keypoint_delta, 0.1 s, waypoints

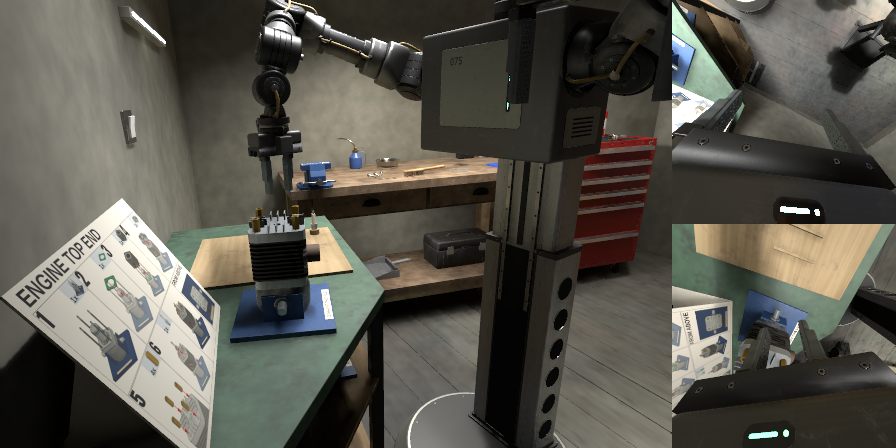R -136 179 873, 0 100 0, 75 1 66, 40. L 210 -2 356, 0 100 0, 51 0 -86, 110. Base. Camera 425, -1 30 95, 100 4 0

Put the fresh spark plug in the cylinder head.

R509523567523499485478499517 L500500501499499499499500499 B500500500
